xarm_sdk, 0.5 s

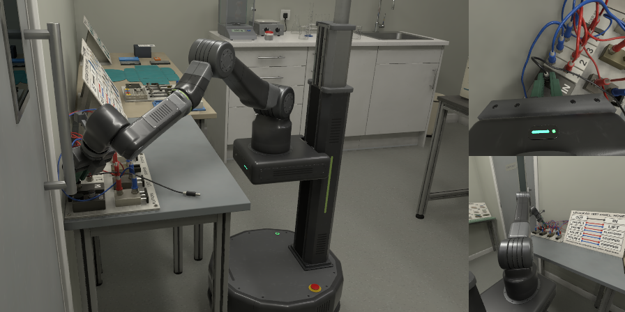R 722 330 74, 36 -50 -79, -81 -58 0, 11. Base. Camera 650 1490 590, -27 -89 -38, -96 28 4
arm.set_servo_cartesian([722.2, 330.5, 74.1, -179.8, -38.0, -54.7])
arm.set_gripper_position(88)
base.move(0.0, 0.0, 0.0)

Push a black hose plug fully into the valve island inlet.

arm.set_servo_cartesian([721.1, 329.8, 73.9, -180.4, -37.7, -54.7])
arm.set_gripper_position(181)
base.move(-0.1, 0.0, 0.0)
